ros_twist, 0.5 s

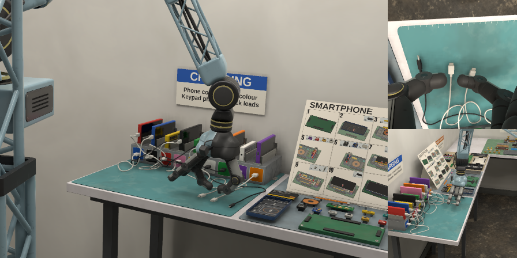R 509 -455 32, 6 4 -100, 43 90 7, 16, tips 0 -21 158, 30 125 157, 0 18 160, -30 125 157. Camera -938 -542 495, 97 10 -20, 12 -99 5

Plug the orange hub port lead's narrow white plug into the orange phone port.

twist: {linear: {x: 0.003, y: 0.001, z: -0.050}, angular: {x: 0.01, y: 0.00, z: 0.04}}
gripper: {position: 0.016}
thumb: {thumb_x: 0.000, thumb_y: 0.000, thumb_z: 0.000}
index: {index_x: 0.000, index_y: 0.000, index_z: 0.000}
middle: {middle_x: 0.000, middle_y: 0.000, middle_z: 0.000}
ring: {ring_x: 0.000, ring_y: 0.000, ring_z: 0.000}
